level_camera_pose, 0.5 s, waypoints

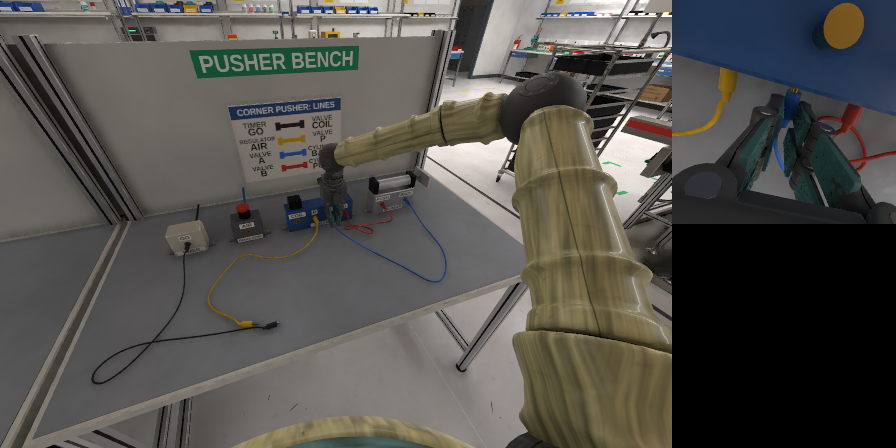R -9 551 714, 0 100 0, 95 0 31, 12. Base. Camera 1427, 0 63 78, 100 0 0
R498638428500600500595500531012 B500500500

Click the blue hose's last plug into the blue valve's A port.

R497638431499600502595500531000
